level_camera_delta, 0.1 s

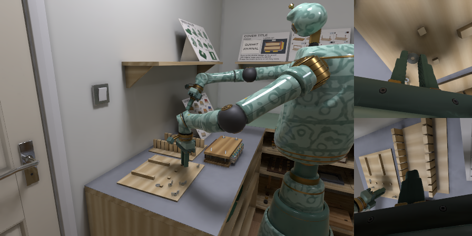R 67 277 1298, -45 84 -31, 33 48 81, 0. L 36 459 920, -1 100 2, -39 -2 92, 20. Base. Camera 507, 0 25 97, 100 0 0

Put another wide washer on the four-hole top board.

R500500500500500500500 L521467516500493499494 B500500500
